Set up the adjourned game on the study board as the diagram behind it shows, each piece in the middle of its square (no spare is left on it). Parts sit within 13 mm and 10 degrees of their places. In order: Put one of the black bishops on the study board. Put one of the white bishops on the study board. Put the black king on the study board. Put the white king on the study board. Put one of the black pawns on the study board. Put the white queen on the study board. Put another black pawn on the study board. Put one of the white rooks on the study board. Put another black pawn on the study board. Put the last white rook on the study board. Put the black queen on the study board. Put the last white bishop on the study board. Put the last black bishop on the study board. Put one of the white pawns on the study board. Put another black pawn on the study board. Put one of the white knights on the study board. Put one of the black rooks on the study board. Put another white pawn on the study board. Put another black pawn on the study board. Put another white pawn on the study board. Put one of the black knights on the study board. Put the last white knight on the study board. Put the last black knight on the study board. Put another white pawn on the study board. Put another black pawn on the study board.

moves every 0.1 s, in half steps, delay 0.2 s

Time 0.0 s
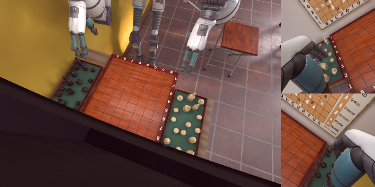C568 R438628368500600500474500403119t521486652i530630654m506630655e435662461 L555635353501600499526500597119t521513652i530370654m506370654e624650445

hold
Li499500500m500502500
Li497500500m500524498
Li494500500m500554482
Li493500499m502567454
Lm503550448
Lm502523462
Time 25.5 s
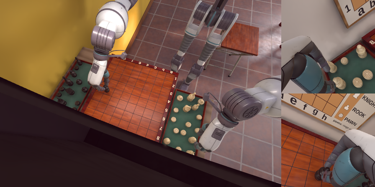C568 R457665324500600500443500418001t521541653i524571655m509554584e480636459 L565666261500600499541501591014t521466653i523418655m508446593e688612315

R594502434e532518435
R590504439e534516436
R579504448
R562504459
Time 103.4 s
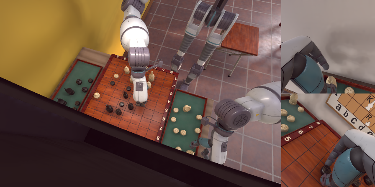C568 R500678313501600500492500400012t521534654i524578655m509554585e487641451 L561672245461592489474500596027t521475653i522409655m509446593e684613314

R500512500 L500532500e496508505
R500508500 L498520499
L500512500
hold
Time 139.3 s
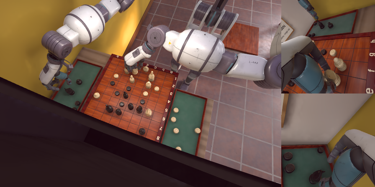C568 R392667332500600501414500450028t521524653i522591655m509554593e473624444 L490668357500600500594500535015t522468653i523419655m509445584e617606313

R500500500498500499500
R500502500498496499500
R500506500500490500500 L500504500
R500508500500486500500 L500506500
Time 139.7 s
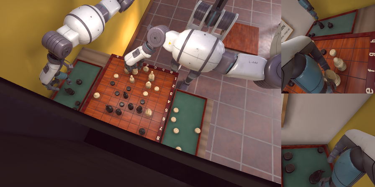C568 R392667332500600500415500448028t521524653i522591655m509554593e473624444 L490669357500600500594500535015t522468653i523419655m509445584e617606313

R500510500500484500500 L500510500
R497512501500484500500 L500510500
R500516500500484500500 L500514500
R500526500500486500500 L500514500
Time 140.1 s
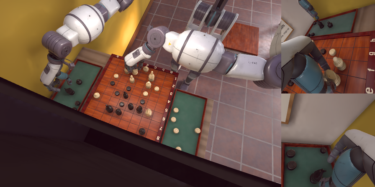C568 R392669332500600501421500439028t521524653i522591655m509554593e472624445 L490670357500600500594500535015t522468653i523419655m509445584e617607313

R500544500e503504503 L500516500
R500550500 L500514500
R500542500 L500510500
R500526500 L500504500
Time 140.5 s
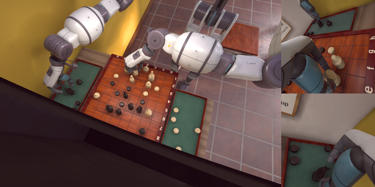C568 R392678332500600501424501435028t521524653i522591655m509554593e473624446 L490673356500600500594500535015t522468653i523419655m509445584e618609314

R500516500
hold
hold
R500502500 L500502500
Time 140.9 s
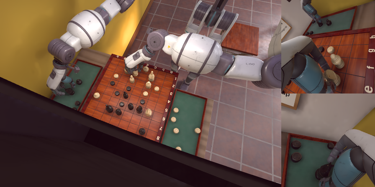C568 R392681332500600501424500435028t521524653i522591655m509554593e474625445 L490674357500600500594500535015t522468653i523419655m509445584e618609314

hold
hold
R500500500500502500500t500503500i500498500 L500498500500498500500t500496499i500504499m500500499
Rt500506500i500495500 Lt500499500i500501500m500500499
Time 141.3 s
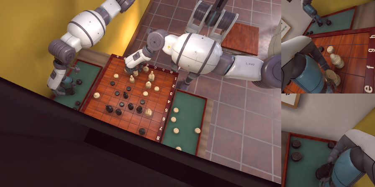C568 R392681332500600501424500435028t521524653i522591655m509554593e474625445 L490674356500600500594500535015t522468653i523419655m509445584e618609314

R500500500500502500500 L500500500500498500500t500501500i500499500m500500501
Rt500505500i501495500 Lm500500501
Rt500505500i501495500 Lt500501500i500499500
Ri501495500 Lt500501500i500499500
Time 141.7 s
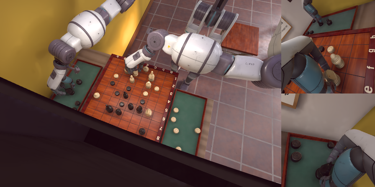C568 R392681332500600500423500436020t521530653i522587655m509554593e474625445 L490674356500600500593500536017t521469653i523417655m509445584e618609315

Rt500505500i500495500 Lt500503500i499497500
Rt500500499i500499500 L500496500t500506500i499492500m500500502
Rt500504499i500496499m500500499 L500484500t500506500m500501504
Rm500500496 L500468500t500504500m500502505
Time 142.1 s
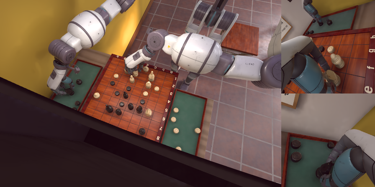C568 R392681332500600500423500436015t521533654i523583655m509554593e474625445 L490674356500600500593500536022t521472653i522414655m509445585e618609315

Rt500505499i500495499 L503450497m500500506e498472487
Rm500500496 L508438490e503464480
Rm500500496 L519434471m500499503e520460473
R502500501i501496499m500500496 L534444448e542462466
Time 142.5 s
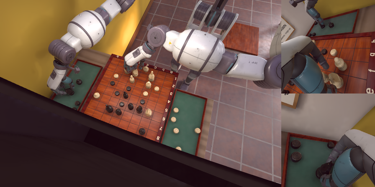C568 R392681332500600500423500436014t521534653i523582655m509554588e474625445 L490663355499600499593501536028t521475653i522409655m509446591e618604312

R504488499 L549458424500500500500e567462463
R508478496m500500497 L558470412e580466463
R520462492500502500500t500505499 L563486408e588472468
R538456490500504500500 L563498408e588476475
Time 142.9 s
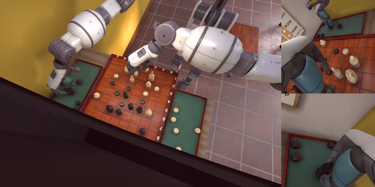C568 R393679332500600500423500436014t521534653i523582655m509554585e474625445 L499655343499600499593501536028t521476653i522409655m509446592e630597305

R561452486500506500500 L562508408e586480480
R579452482500508500500 L562514408500502500500e584484486
R596456476501510498500 L562524406e583488490
R606460473501512498500 L562530406e579488495
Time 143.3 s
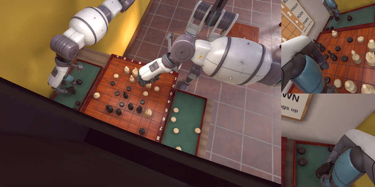C568 R404670329500600500420500439014t521534653i523582655m509554583e475627448 L511656324499600499594501535028t521476653i522409655m509446592e647593301

R611468470501512498500 L562534406e573490497
R613476471501512498500 L562536408e568490499
R612488473503512499500 L562540408e564492500
R611496470503512499500 L562540406e559492502
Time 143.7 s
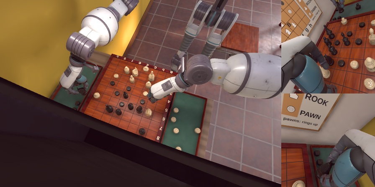C568 R428663323500600500415500447014t521534653i523582655m509554583e480632446 L526664303499600500594501535028t521476653i522409655m509446592e662591300

R609506470503512499500 L562542406499500502500e554492503
R607516471500512500500 L562542408e547492505
R592522476500510500500 L558540411e541492504
R573526482 L556540416e532494505
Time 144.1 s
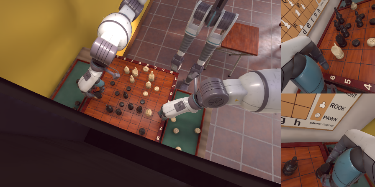C568 R447664318500600500411500454014t521534653i523582655m509554583e488639441 L537671287499600499594501534028t521476653i522409655m509446592e673589301

R549524488501504498500 L542538437
R531522492 L528534459
R512514496t501505499i500495499 L511520483
hold
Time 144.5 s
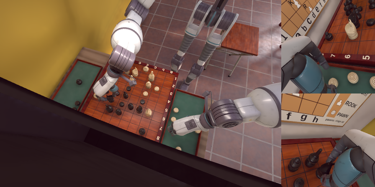C568 R458668315500600500410500457014t521534653i523582655m509554583e493642438 L546678273498600499594502535028t521476653i522409655m509446592e677589301

R500500500 L498500499
hold
hold
hold
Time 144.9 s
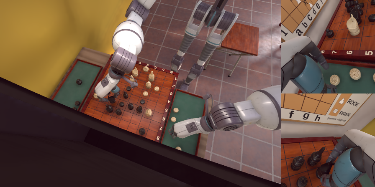C568 R459669315501600500410501457014t521534653i523582655m509554583e494643438 L546679272499600499594502535028t521476653i522409655m509446592e677589302

R502510501 L500512500t500498500i500503500
R503520503 L500524500t500495500i500505500
R503526503502502501500 L501532503
R500520500 L500528500t500498500i500503499
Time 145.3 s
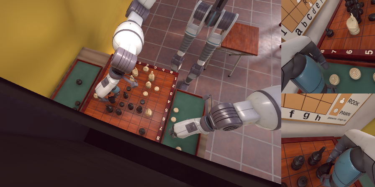C568 R459671315501600500410501457014t521534653i523582655m509554583e494643439 L546682272499600499594502535025t521474653i522411655m509446592e677591302

R501512498 L501520498t501496500i501506499m500500498
R500512500 L500516500t500499500i500501500m500500501
L500508500t500498500i500503500m499500500
Li500498500m499500502
